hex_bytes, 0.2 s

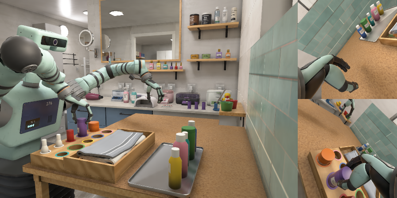R -277 203 823, 2 100 0, 100 -2 1, 31, tips 12 16 104, 18 60 105, 3 60 105. L 28 153 1052, 1 100 1, -87 0 49, 42, tips 13 -12 105, 18 -66 106, 4 -67 105. Base. Camera 307, 0 14 99, 100 0 0

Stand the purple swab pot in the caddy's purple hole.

8037F8855800800800CBF8008008008008008008008008008008008008008008007B7800800800800800800800800800800800800
